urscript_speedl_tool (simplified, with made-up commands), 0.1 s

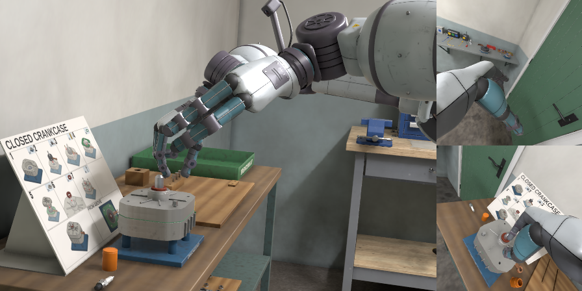R -76 333 1552, 0 100 0, -96 0 -30, 11, tips 21 35 153, 23 79 154, 8 54 93. L -35 145 997, -78 61 14, 15 -4 99, 119, tips 21 14 152, 30 -130 154, 6 -130 154. Base. Camera 1380, 1 17 99, 100 -7 0

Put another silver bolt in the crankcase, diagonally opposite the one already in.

right: speedl(in_tool([-0.228, -0.054, -0.040, -0.04, 0.00, -0.01]), a=5)
right: rq_move(230)
right: set_thumb([0.000, 0.000, 0.000])
right: set_index([0.000, 0.000, 0.000])
right: set_middle([0.000, 0.000, 0.000])
left: speedl(in_tool([0.000, 0.000, 0.000, 0.00, 0.00, 0.00]), a=5)
left: rq_move(0)
left: set_thumb([0.000, 0.000, 0.000])
left: set_index([0.000, 0.000, 0.000])
left: set_middle([0.000, 0.000, 0.000])
set_base([0.000, 0.000, 0.00])
